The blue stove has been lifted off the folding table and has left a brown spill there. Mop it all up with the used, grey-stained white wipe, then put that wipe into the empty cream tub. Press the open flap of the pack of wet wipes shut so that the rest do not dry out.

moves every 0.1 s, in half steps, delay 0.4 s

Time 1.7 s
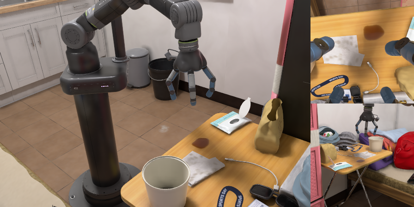C529 R522610456507599491600492494092t500441647i550500647m500550647r450500647e475541542

R506620438t500512500
R507622450t500503499i493500498m500493498r507500498
R509612464t500511497i481500494m500481494r519500494
R510594476t500502500i499500500m500499500r501500500
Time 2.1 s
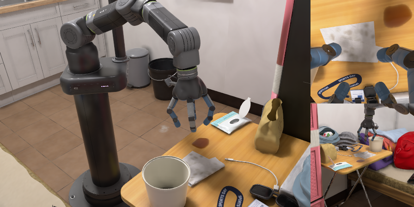C529 R521625439510599487599488489067t500454647i537500647m500537647r463500647e475554529

R508564485t500508498i493500498m500493498r507500498
R504538493t500499502i509500503m500509503r491500503
Rt500499501
hold
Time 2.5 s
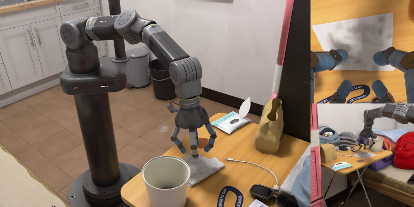C529 R522644431511599487599488488049t500464646i529500645m500529645r471500645e473568519

hold
hold
Ri501500500m500501500r499500500
R502504499
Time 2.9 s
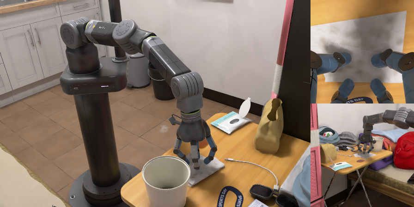C529 R523652429511598486598487488046t500468646i529500646m500529646r471500646e471575515

R502508499
R500514500
R500516500
R500516500
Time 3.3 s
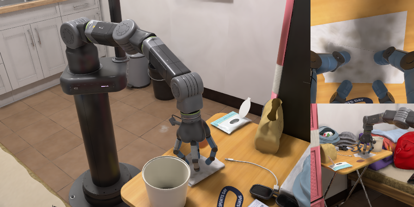C529 R523652429511598486598487488050t500467647i532500647m500532647r468500647e471575515

R500516500
R500516500
R500516500
R500516500
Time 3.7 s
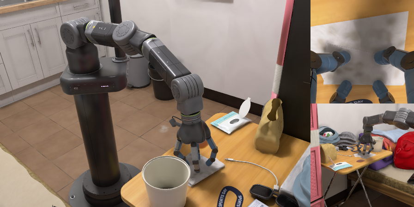C529 R523653429511598486598487488050t500467647i533500647m500533647r467500647e471576515

R500500500
hold
hold
hold
